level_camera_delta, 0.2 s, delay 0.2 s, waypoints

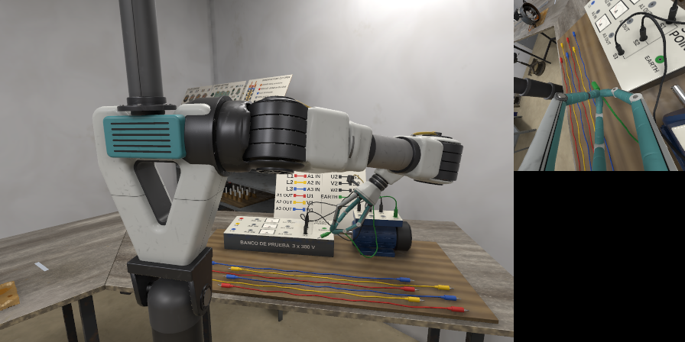R 253 424 984, -68 73 -5, 69 66 30, 0, tips 0 -3 200, 4 3 200, -5 3 201. Base. Camera 1461, -1 21 98, 100 3 0

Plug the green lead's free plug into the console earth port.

R505460530525471484560t500531484i461477476m539477475 B500499500
